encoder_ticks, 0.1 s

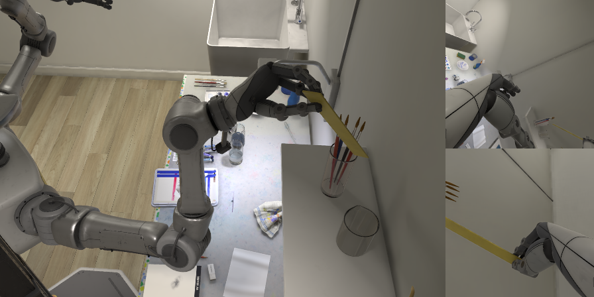R joints 79 78 -1 89 22 -67 -51, 510 -679 413, 38 -91 14, 81 40 43, 0, tips 17 39 134, 25 54 135, 7 54 134, -12 53 132. L joints 82 57 -1 122 88 -81 144, 483 107 277, 4 -100 2, -94 -3 34, 104, tips 9 10 133, 25 -112 135, 7 -113 135, -11 -113 131. Torso joints 849. Camera 52 -975 894, 42 50 -76, 76 -65 -1
2942,2930,2039,3060,2296,1286,1465,0,17,39,134,25,54,135,7,54,134,-12,53,132,2986,2694,2037,3439,3051,1128,3682,104,9,10,133,25,-112,135,7,-113,135,-11,-113,131,849

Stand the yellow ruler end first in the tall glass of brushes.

3067,2934,1945,2971,2412,1261,1361,0,16,53,129,23,46,132,6,52,133,-11,50,130,2986,2694,2038,3439,3052,1128,3681,104,9,10,133,25,-112,135,7,-113,135,-11,-113,131,849
